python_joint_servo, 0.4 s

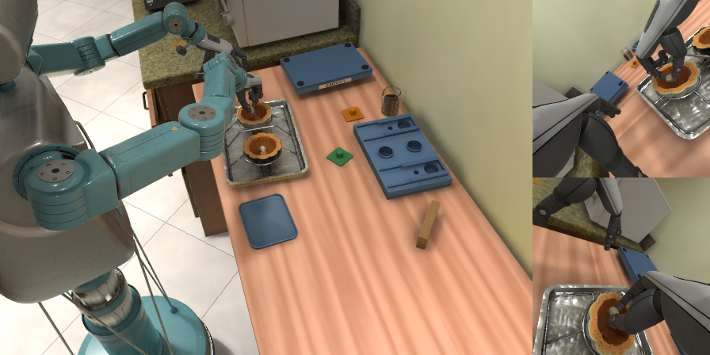R joints 82 -7 -91 52 52 -56 50, 594 100 78, 0 0 -100, 94 34 0, 2, tips 16 35 124, 15 60 126, 7 44 66. L joints 54 38 -38 83 53 -69 3, 599 260 102, 0 0 -100, -92 38 0, 96, tips 15 17 120, 21 -107 124, 4 -111 123. Torso joints 363. Base. Camera 86 -913 969, 32 61 -72, 84 -54 -9
right.servo_j([1.428, -0.128, -1.590, 0.902, 0.901, -0.976, 0.878])
right.gripper.move(0.002)
right.move_thumb(0.016, 0.035, 0.124)
right.move_index(0.015, 0.060, 0.126)
right.move_middle(0.007, 0.044, 0.066)
left.servo_j([0.939, 0.658, -0.670, 1.454, 0.919, -1.210, 0.060])
left.gripper.move(0.096)
left.move_thumb(0.015, 0.017, 0.120)
left.move_index(0.021, -0.107, 0.124)
left.move_middle(0.004, -0.111, 0.123)
torso.move(0.363)
base.move(0.000, 0.000, 0.000)

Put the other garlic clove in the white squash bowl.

right.servo_j([1.373, -0.154, -1.603, 0.833, 0.867, -0.919, 0.870])
right.gripper.move(0.000)
right.move_thumb(0.016, 0.039, 0.123)
right.move_index(0.016, 0.056, 0.124)
left.move_thumb(0.016, 0.018, 0.120)
left.move_index(0.021, -0.111, 0.121)
